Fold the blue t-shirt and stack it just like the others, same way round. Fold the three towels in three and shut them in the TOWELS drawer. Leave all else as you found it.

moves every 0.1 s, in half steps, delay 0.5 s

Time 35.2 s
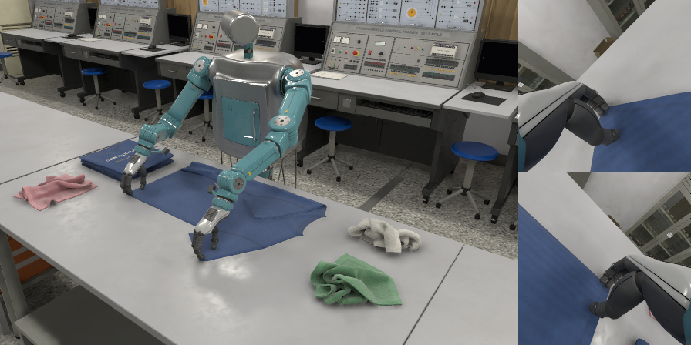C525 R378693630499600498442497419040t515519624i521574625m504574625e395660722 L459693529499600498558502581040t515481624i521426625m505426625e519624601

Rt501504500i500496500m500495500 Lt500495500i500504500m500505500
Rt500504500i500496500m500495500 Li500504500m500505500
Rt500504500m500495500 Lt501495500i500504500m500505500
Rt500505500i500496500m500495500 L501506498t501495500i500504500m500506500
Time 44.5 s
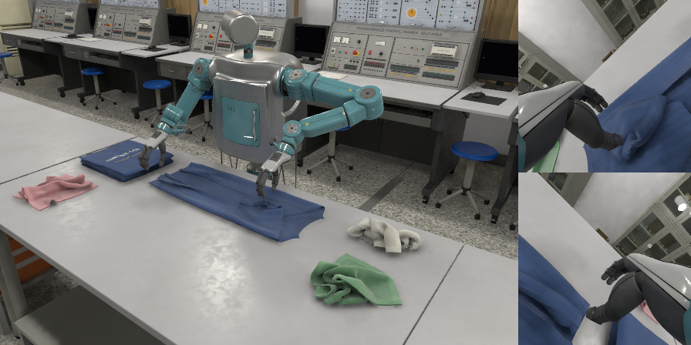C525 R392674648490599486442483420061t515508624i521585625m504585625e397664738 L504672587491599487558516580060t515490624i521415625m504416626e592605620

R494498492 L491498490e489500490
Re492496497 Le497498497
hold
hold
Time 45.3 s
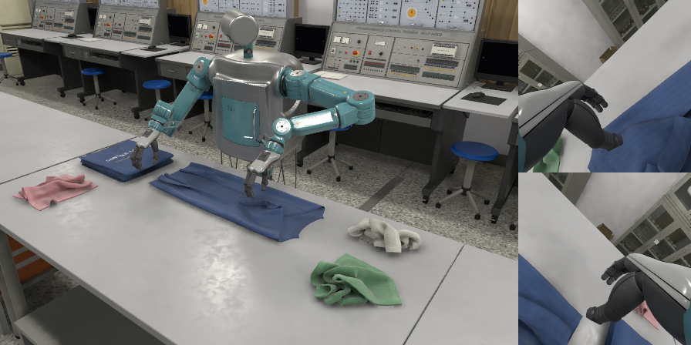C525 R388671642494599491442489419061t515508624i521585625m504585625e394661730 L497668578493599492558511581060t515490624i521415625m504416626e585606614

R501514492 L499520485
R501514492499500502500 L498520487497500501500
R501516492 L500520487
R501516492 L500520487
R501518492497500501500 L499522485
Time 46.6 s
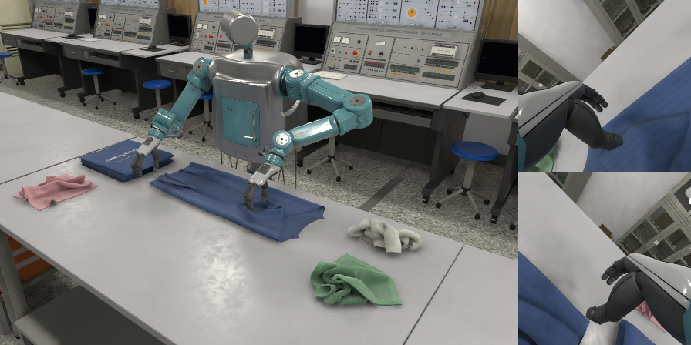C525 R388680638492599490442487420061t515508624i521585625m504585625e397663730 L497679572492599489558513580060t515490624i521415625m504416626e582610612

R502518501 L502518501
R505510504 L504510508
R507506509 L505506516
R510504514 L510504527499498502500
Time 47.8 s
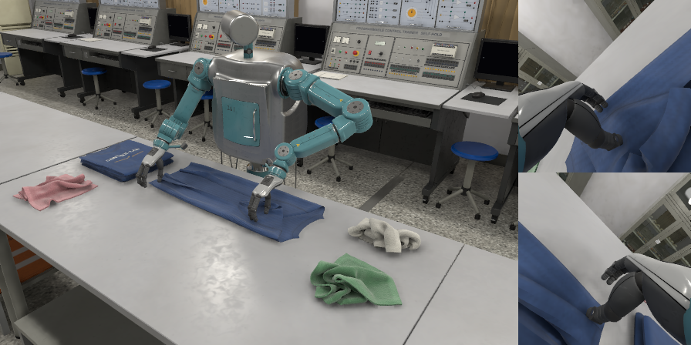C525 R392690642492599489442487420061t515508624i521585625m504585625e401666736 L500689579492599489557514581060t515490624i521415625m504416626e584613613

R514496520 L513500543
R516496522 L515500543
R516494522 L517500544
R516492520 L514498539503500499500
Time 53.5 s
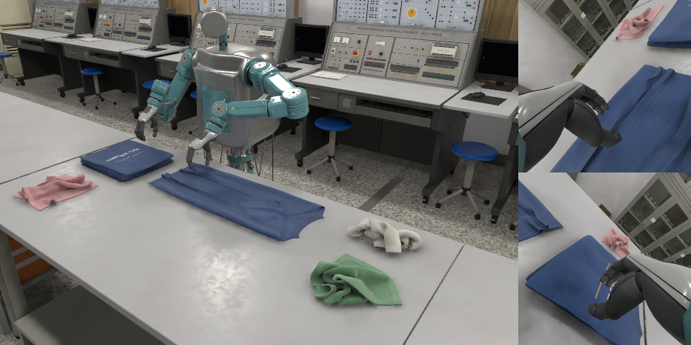C525 R374670716500600501439500420044t515518624i521576625m504578625e376665792 L440670639500600500577500564047t515484624i521422625m504422625e530611641

R532500481500474500500 L468502502500520500500m500499500
R534502480500472500500 L465504503500522500500
R537502479500470500500 L465504505500524500500
R539502478500468500500 L465504505500526500500
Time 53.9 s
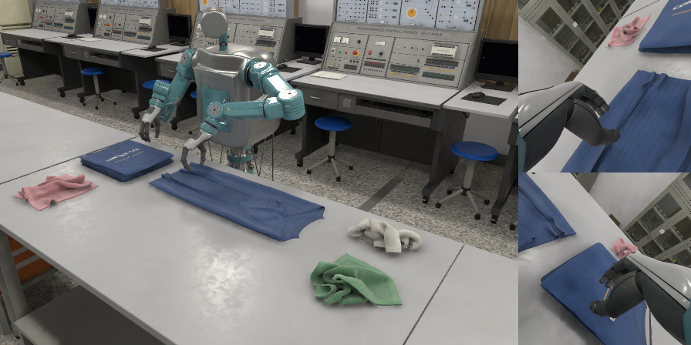C525 R380670712500600500454500411043t515518625i521575626m504576626e376665791 L433670639500600500585501553043t515482624i521424625m504424625e527611640

R542502476498468499500 L463502504500526500500
R542504476500466500500 L463504504500526500500
R542502476500466500500 L462506506500528500500
R545502475501464498500 L462506506500530500500
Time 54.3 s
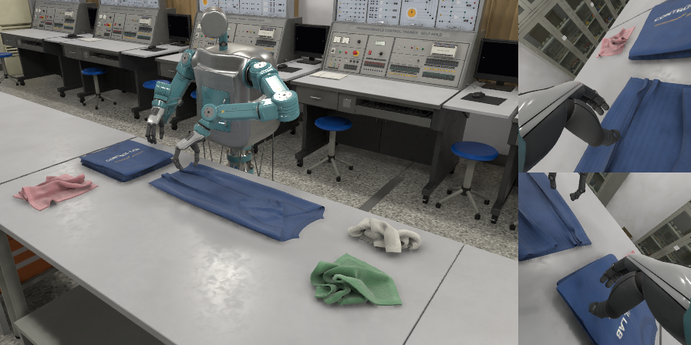C525 R386671708500600501471501404044t515517625i521576625m504576625e376665787 L427671640500600500592500540044t515482624i521424625m504424625e521612638

R545504475499464497500 L464506507500528500500e464496494
R544506477498464499500 L466506507500528500500
R544506477500466500500 L466506507499528502500
R542504476500466500500 L468508508499528502500
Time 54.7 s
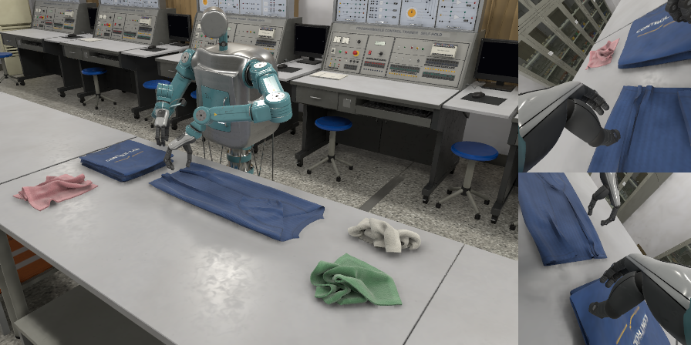C525 R396671703499600500498500400044t515517625i521576625m504576625e376664783 L418672641500600500598500518044t515482624i521424625m504423625e514613637

R542504476498466499500 L470508509502528501500
R539508480499468497500 L472510507502526501500
R538512481499470497500 L474512508499524502500
R536516483498472499500 L478514507499524502500
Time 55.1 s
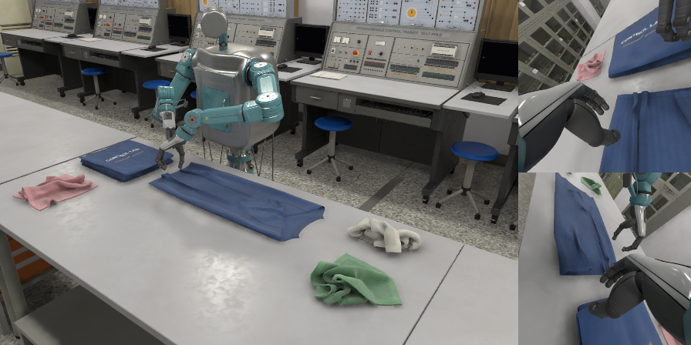C525 R406672697500600500524500403044t515517625i521576625m504576625e376663777 L410674643500600500600500497044t515482624i521424625m504423625e506613636

R534518482498474499500 L481516506499522502500
R529518484500476500500 L481516506500520500500
R528518486499476497500 L484516505500518500500
R525518488499480497500 L485514506501516503500
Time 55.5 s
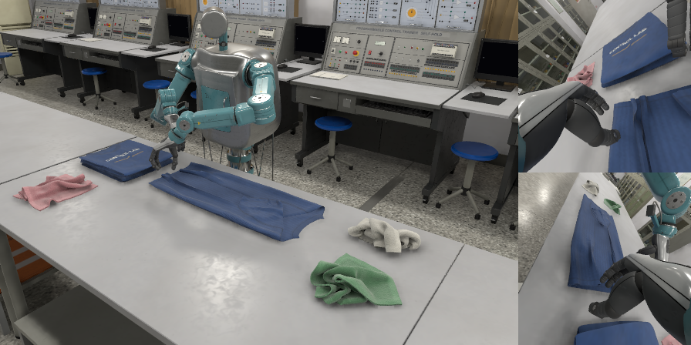C525 R414674693500600499546499411044t515517625i521576625m504576625e377662771 L404676644499600500598501478044t515482624i521424625m504423625e499615636

R523518489498482499500 L487514506501514503500
R520516490500484500500 L488514504500514500500
R518514489500484500500 L490512503500512500500
R516512491498486499500 L490512503500510500500
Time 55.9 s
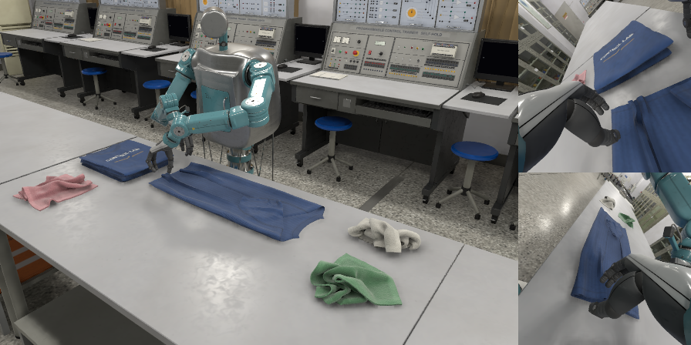C525 R420678690501600499560499420044t515517625i521576625m504576625e379661768 L401679645499600501594501465044t515482624i521424625m504423625e493618637

R515512493498488499500 L492512504500510500500
R515512494500490500500 L492510504499510502500
R513510494500490500500 L495508502499508502500
R508506496 L497504501
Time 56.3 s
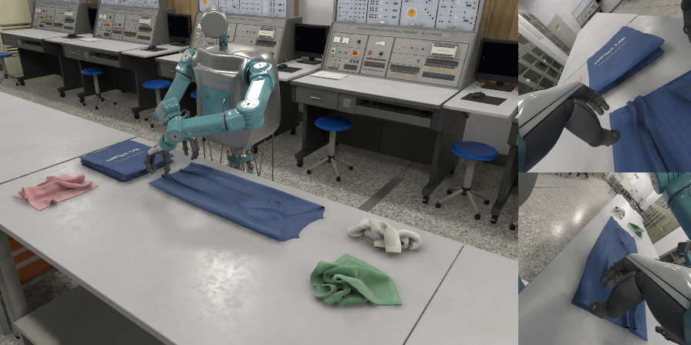C525 R424681688501600499569498428044t515517625i521576625m504576625e381661765 L398682646498600501590502456044t515482624i521424625m504423625e490620638

L498502499500502500500
hold
L500500500
hold
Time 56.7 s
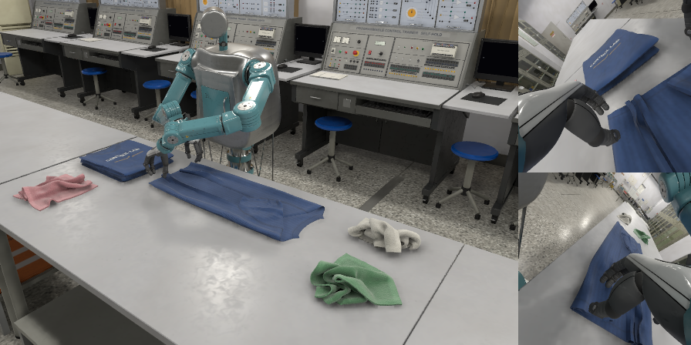C525 R428684686502600498576498435044t515517625i521576625m504576625e382660763 L397684647497600501586503450044t515482624i521424625m504423625e487622639

hold
hold
R499500497 L501500498
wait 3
R500504500 L502504501
R501510503 L502510501
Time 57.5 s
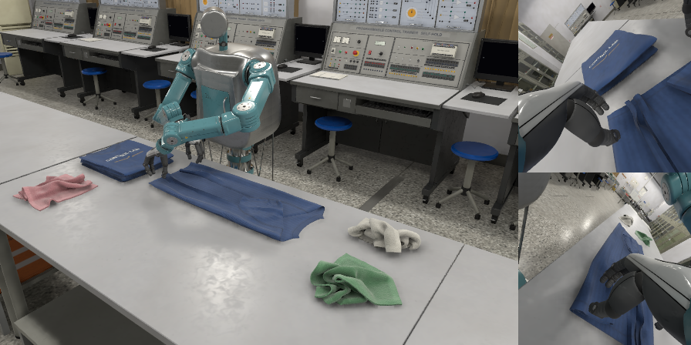C525 R428684686502600498576498435044t515517625i521576625m504576625e382660762 L397684647497600501586503449044t515482624i521424625m504423625e486623639

R501518503 L500518500e496500501
R502522501500498500500 L497522501
R502524501 L497524501
R502524501 L499524502
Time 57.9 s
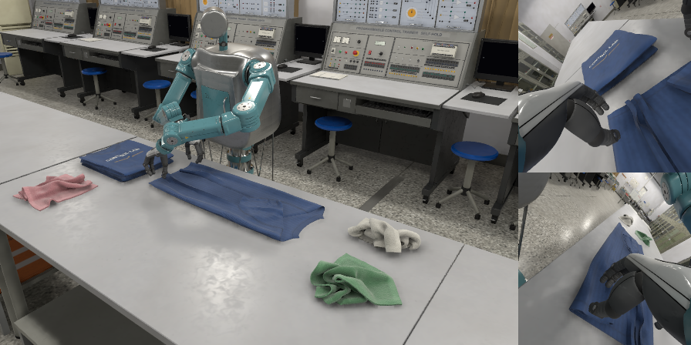C525 R428685686502600498576498435044t515517625i521576625m504576625e382660762 L397685647497600501586503449044t515482624i521424625m504423625e487623639

R500518500 L500520500
R499512502 L500514500500498500500
R499508502
L500502500
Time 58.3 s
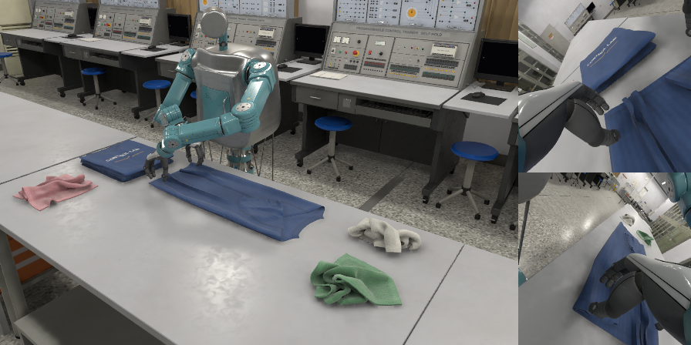C525 R428689686502600499576498435044t515517625i521576625m504576625e383662764 L397689647498600501586503449044t515482624i521424625m504423625e486624640

hold
hold
hold
R500502500 L500504500
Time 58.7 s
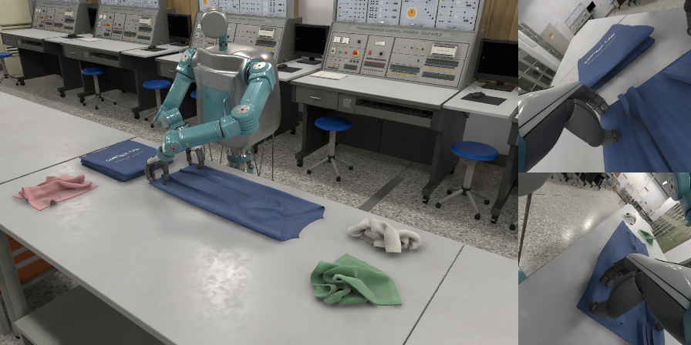C525 R428692686502600498576498435044t515517625i521576625m504576625e383662765 L397692647498600501586503450044t515482624i521424625m504423625e485626641

R500506500 L500506500
R500508500 L500508500
R500510500 L500508500
R500510500
R500508500501500498500
hold
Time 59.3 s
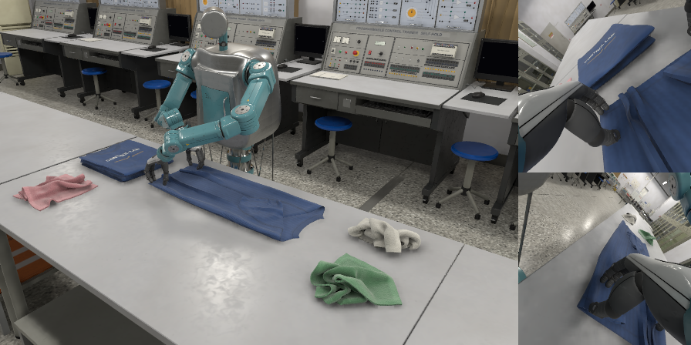C525 R428692686502600498576498435044t515517625i521576625m504576625e383662765 L397692647498600502586503450044t515482624i521423625m504423625e485626641

R500508500 Lt500500501
Rt501501500
Ri500501500 Li501500501
Rt501504500i500497500m500498500 Lt500497500i500502500m500503500
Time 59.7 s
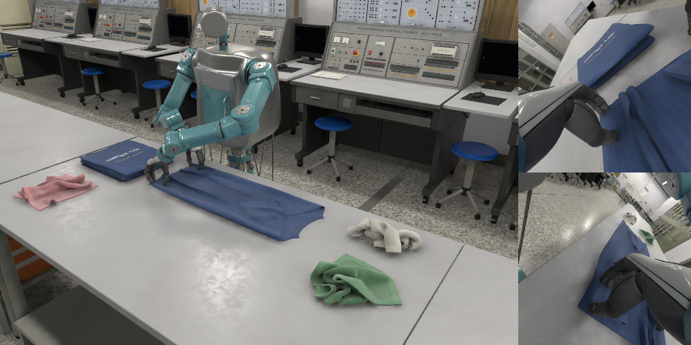C525 R428693686502600498576498435044t515517625i521576625m504576625e383662765 L397693647497600501586503450044t515483624i521424625m504424625e485626641

Rt500506500i500495500m500495500 Lt500494500i500505500m500505500
Rt500505500i500495500 Li500506500
R500506500t500505500i500495500m500495500 L500508500m500505500
Rt500505500i500495500m500495500 Lt500494500i500505500m500505500
Ri500495500m500495500 Lt500494500i500506500m500505500
Rt500505500i500494500m500495500 Lt500494500i500506500m500505500
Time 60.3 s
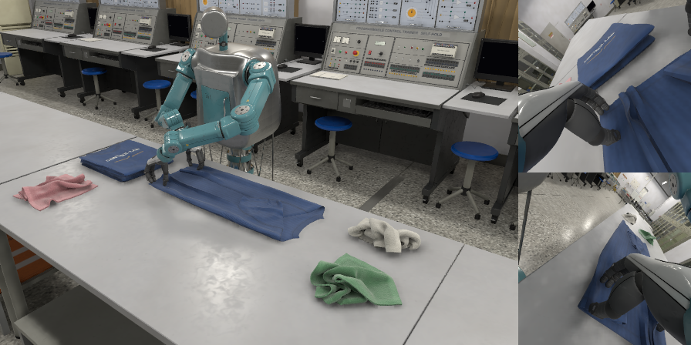C525 R428693686502600499576498435043t515517624i521575625m504575625e383663765 L397693647498600501586503450043t515482625i521425625m504425625e485626641

Rt501506500i500494500m500495500 Lt500493499i500506500m500505500
Ri500494500m500495500 Lt500493499i500506500m500505500
Rt501506500i500493500m500495500 Lt501493500i500506500m500505500
Rt500506500i500493500m500495500 L503508499i500507500m500505500
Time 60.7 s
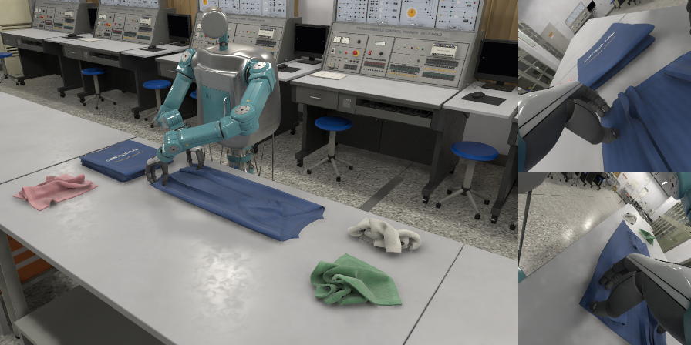C525 R428693686502600499576498435033t515521625i521569626m504569625e383663765 L396693647497600501586503450032t515478625i521431626m504431625e485626641

Rt500506499i500493499m500495500 Lt501495500i500507500m500505500
Rt500507499i500492499m500495500 Lt500493499i500508499m500505500
Rt500507500i500492500m500495500 Lt500493499i500508499m500505500
Rm500495500 Lt500493500i500508499m500505500
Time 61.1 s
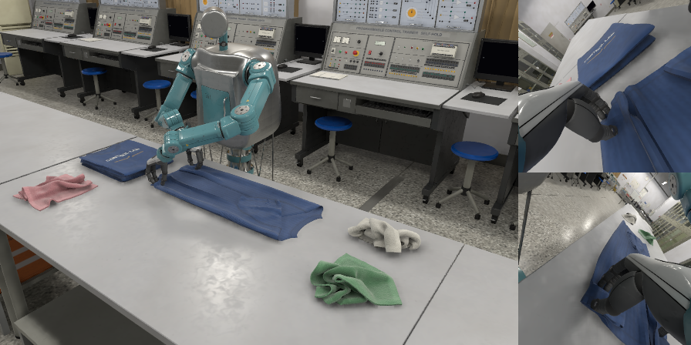C525 R428693686502600498576497435023t515525625i521563626m504563625e383663765 L396693647497600501586503450020t514472624i521437626m504437625e485626641

R499508502500500500500t500501500i500492499m500494500 Lt501493500i500507499m500505500
Ri500492498m500494500 Lt501498500i499503499m500506500
Rm500494499 Lt501499499m500506500
Ri499497499m500494499 Lm500507499
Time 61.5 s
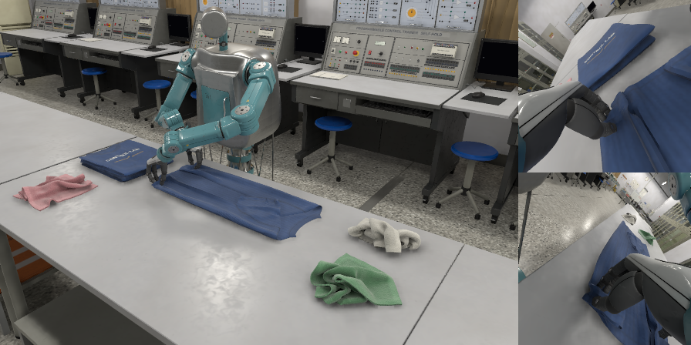C525 R428693686502600498576497435011t515530625i521556626m504557626e383663765 L396692647497600502586503450008t514467625i521444626m504443626e485626641

Rt502517495i498490496m500496497 Lt502481495i499512496m500505497
Rt504529490i497482492m501492495 Lt504468488i498520492m500507494
Rt505538483i497476487m501489493 Lt506458481i497526487m501510492
Li497525487
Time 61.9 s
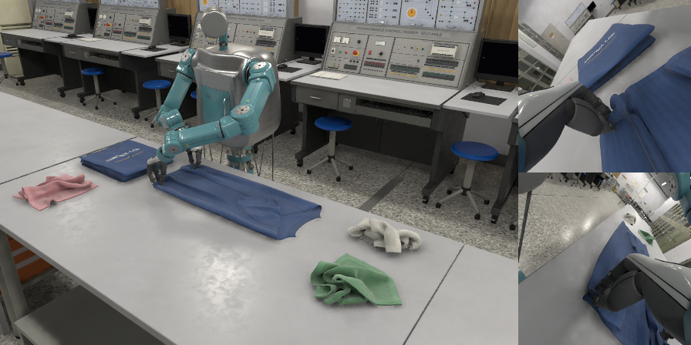C525 R428692686502600498576497435006t514530625i522550626m504552626e384663765 L396692647497600502586503450005t514467626i521447626m504448627e485626641

R497508501
hold
Ri497476487
Rt505535484m499487493
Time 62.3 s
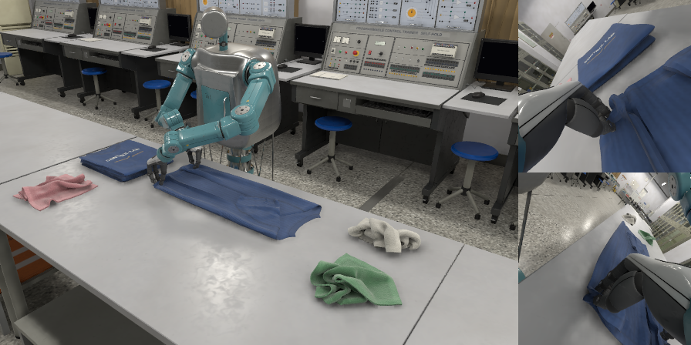C525 R429693686502600498576497435002t514533624i521549625m505551625e384663765 L397692647497600501586503450002t514466625i522449626m504448626e485626641

hold
Ri497475487
Rt505536484
hold
R497504501 L500506500
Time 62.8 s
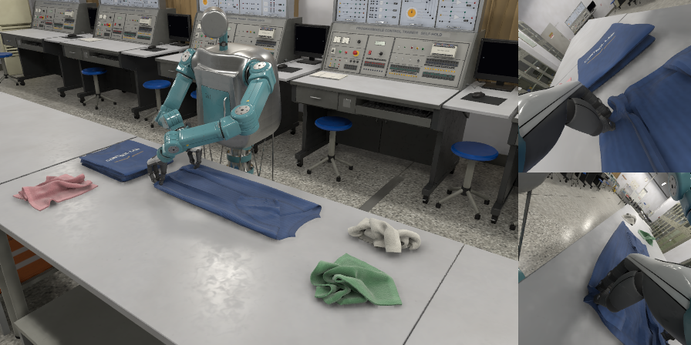C525 R428693686502600498576497435002t515534624i521550625m506551626e384663765 L397692647497600501586503450001t514465625i521449626m507448626e485626641

R497498501t506536483m503486493 L500498500499502497500
R496490499501500503500 L499490497
R496480499 L497482497499500497500
R500472500502500501500t506537483 L496472499
R499466502502502501500 L496466499499500497500
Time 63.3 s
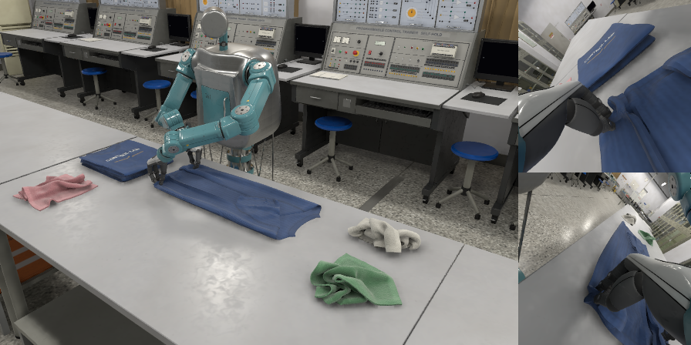C525 R429693686502600498576497435001t514534624i521549625m503551626e384663765 L397692647497600501586503450001t514465625i521449626m507448626e485626641

R497460501501502503500 L493460496
R495456502 L491456495
R494452504502500501500m504486492 L490452499501502498500
R492448506 L488450498
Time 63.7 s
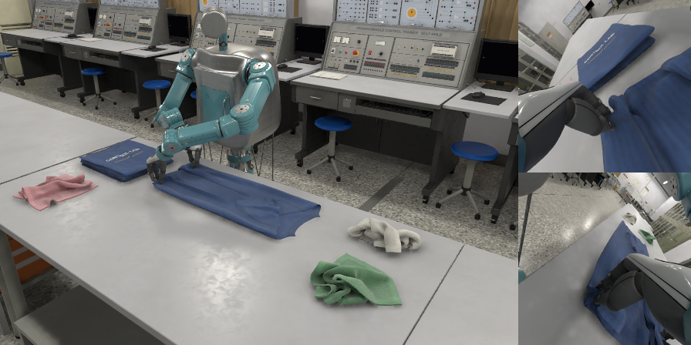C525 R428689686501600499576498435001t514534624i521549625m501551626e383662764 L396689647499600501586501449001t514464625i521449626m507448626e484624640

R489448507 L485450501
R487452506 L482452502e486470497
R487458508 L482456504
R487460508e471472492 L482460502
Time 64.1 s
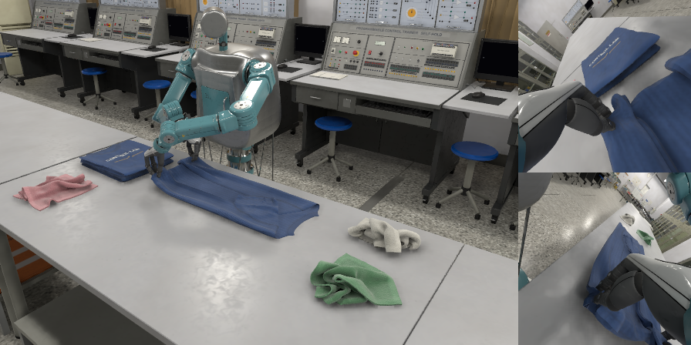C525 R427680687500600500576500435001t514534625i521549625m501551626e381659761 L395680646501600500586500449001t514465625i521449626m507448626e483620639

R489466507e468470493 L484468503
R489472507e479478495 L486472504
R492478506e486486497 L488478504
R492482504e484484499 L490482503
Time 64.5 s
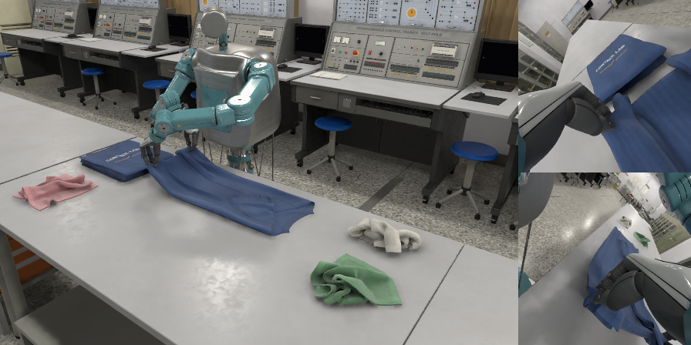C525 R425670688500600500576500435001t514534625i521549625m504551627e378655758 L392670646501600500586499449001t514465625i521449626m507448626e480614639

R494488504e485486499 L493488502
hold
L500498500
hold
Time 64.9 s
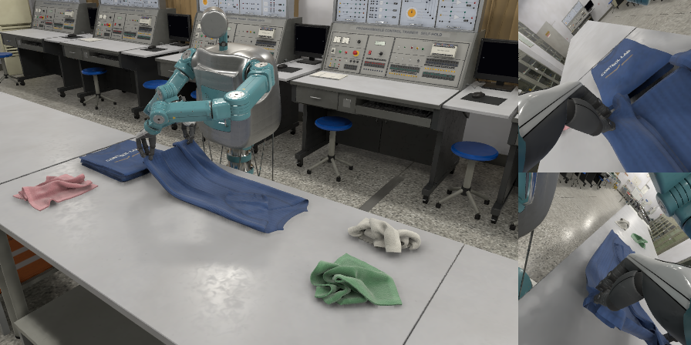C525 R422663690500600500576500435001t514534625i521549625m504551626e373650757 L389664647501600500586499449001t514465625i521449626m507448626e478611639

hold
hold
hold
hold
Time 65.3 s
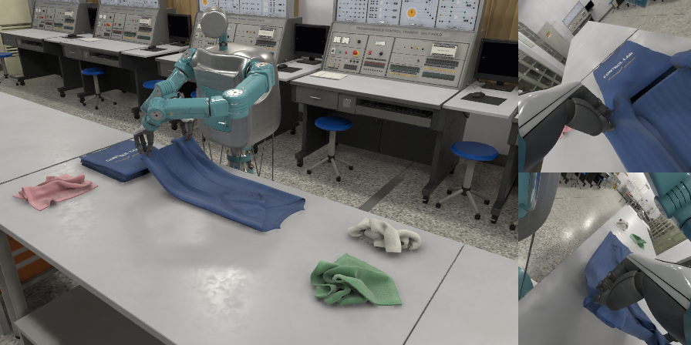C525 R422661690500600500576500435001t514534625i521549625m504551627e371649757 L387661647501600500586499449001t514465625i521449626m507448626e477610639

B501498500
B503490500
B505478500
B508467501
B511458501
B513450500
R498500499 B515444500
B515440501
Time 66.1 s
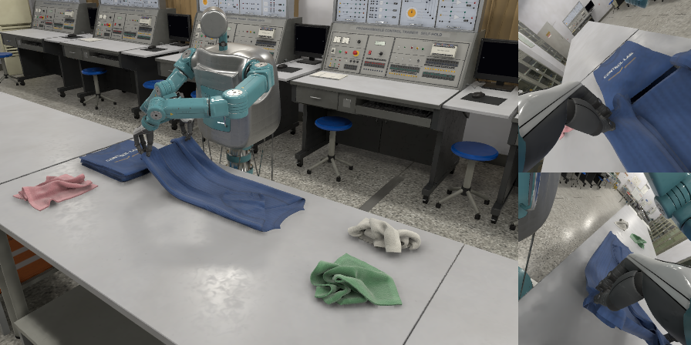C525 R418661692500600501576500435001t514534625i521549625m504551627e367649759 L384662649501600501586500449001t514465625i521449626m507448626e473610642

B516439501
L500500500 B516440501
B515443501
B513447501
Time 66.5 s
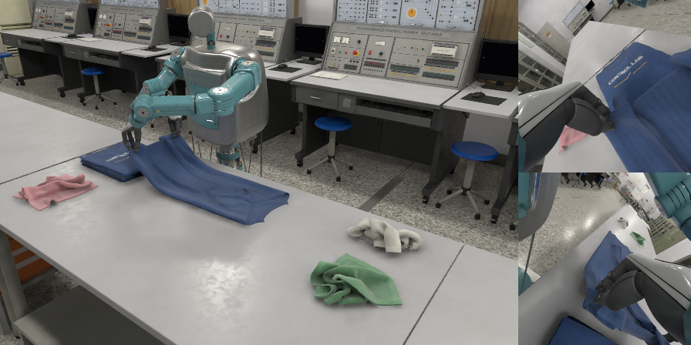C525 R402661702500600500576500435001t514534625i521549625m504551627e347649770 L368662659501600500586500449001t514465625i521449626m507448626e454610653

B511454500
B509463500
B507473501
B505484501
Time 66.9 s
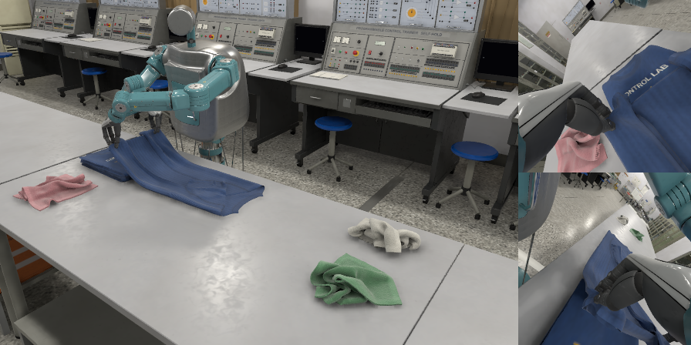C525 R377661716500600500576500435001t514534625i521549625m504551626e323649784 L343662673501600500586499449001t514465625i521449626m507448626e430610667

B502494500
hold
hold
hold
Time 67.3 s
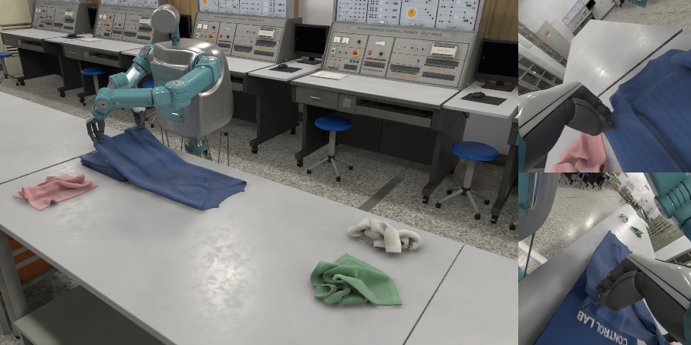C525 R359661727500600500576500435001t514534625i521549625m504551627e308649793 L325662684501600500586499449001t514465625i521449626m507448626e415610676

hold
hold
hold
hold
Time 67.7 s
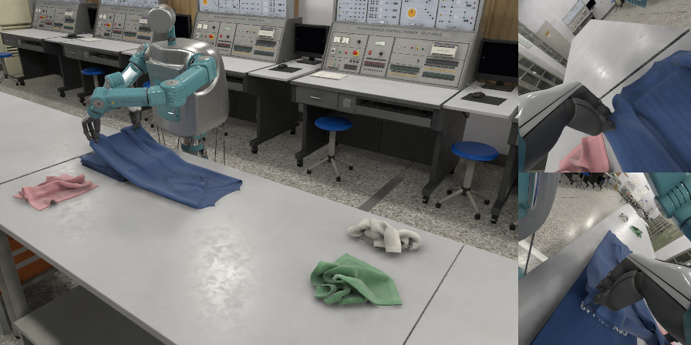C525 R358661727500600500576500435001t514534625i521549625m504551627e307649794 L324661684501600500586499449001t514465625i521449626m507448626e413610677

R494504504 L494504504
R490508509 L489506507
R485510512 L486510510
R483512511 L483512511
R480516514 L482516515499500502500
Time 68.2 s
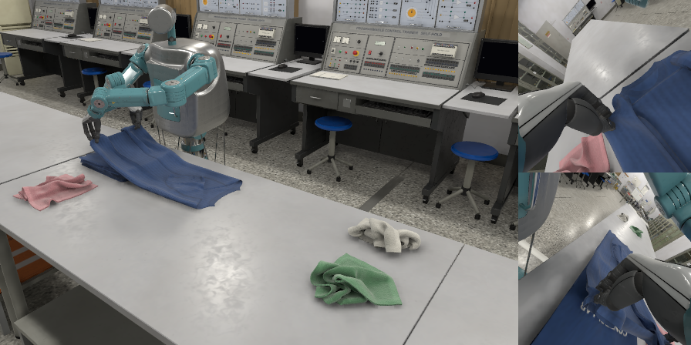C525 R358661727500600500576500435001t514534625i521549625m504551627e307649794 L324662684501600500586499449001t514465625i521449626m507448626e413610677

R480518516 L480518516
R478524520 L477522517
R476528519498500499500 L475526519
R476530521 L475530519501500503500
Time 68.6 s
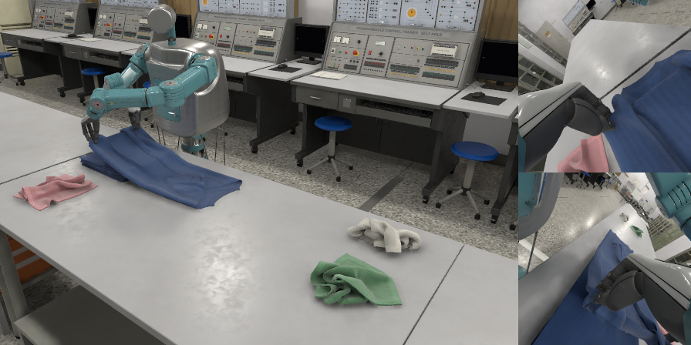C525 R355664730500600500576500435001t514534625i521549625m504551627e305650797 L321664686501600500586499449001t514465625i521449626m507448626e411611678

R476532521 L476534519
R479534518499500497500 L480536516501500503500
R480536514 L480534514
R483534513 L483532513499500502500
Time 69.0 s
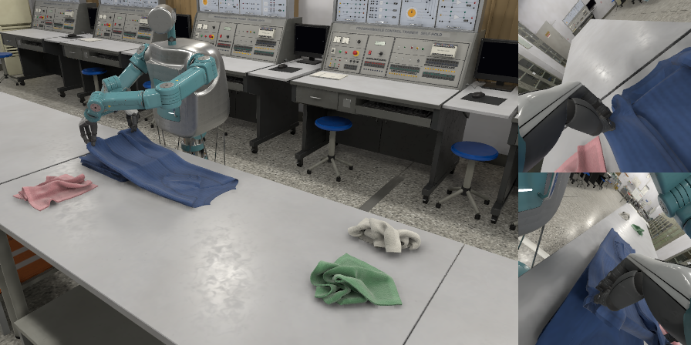C525 R350669734500600499576499435001t514534625i521549625m504551627e303652804 L316669690500600500586500449001t514465625i521449626m507448626e406614680

R485530512 L486528510
R488526511 L489526509
R489522509 L491522507
R492518506 L492518506
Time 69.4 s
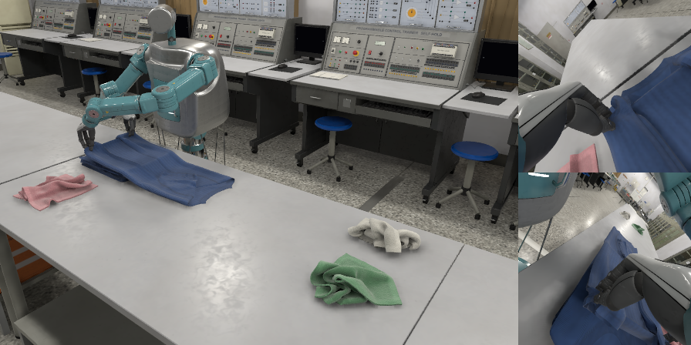C525 R346675737502600499576498435001t514534625i521549625m504551627e302655812 L312676693499600501586502449001t514464625i521449626m507448626e402619683

R494516504 L494516504
R497512503 L497510503
L499508502502500501500
R497506503
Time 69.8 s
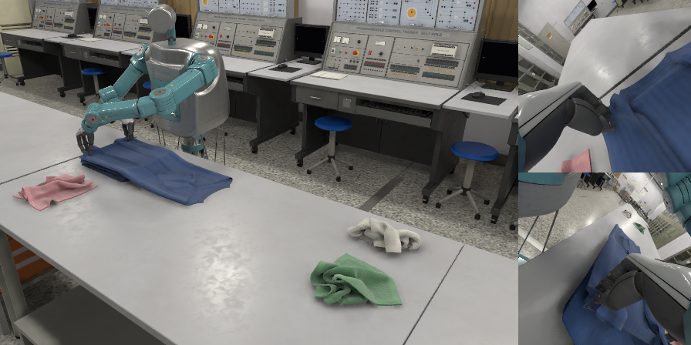C525 R343681739502600499576498435001t514534625i521549625m504551626e301656817 L309681695498600501586502449001t514464625i521449626m507448626e399622686

hold
hold
hold
R497504503 L497506501e498496499
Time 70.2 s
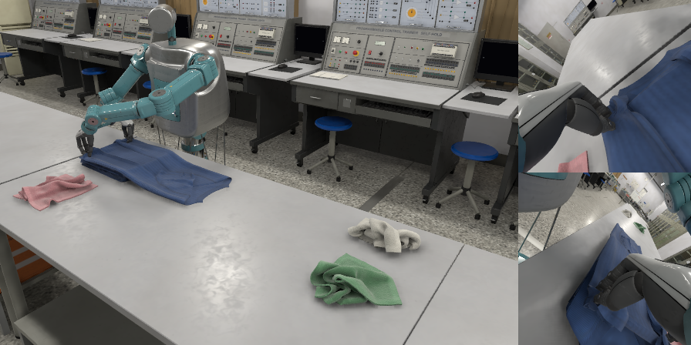C525 R343683739502600498576498435001t514534625i521549625m504551626e301656818 L309682696498600501586503449001t514465625i521449626m507448626e398623687

R495504502501500498500t504528489i498483492m501492495 L497504503t504470486i498517492m498507495
R494504504t502506497i500506500m500509499 L494506504t502493496i500497499m497492499
R492504506t501486500i500521501m500521499 Lt501515499i500481500m498482500
R492504506t501481501i500524500 L496504505t501520500i499477500m499478500
R494502504t501478500i499522498m500519499 L496502505t501522500i499477498
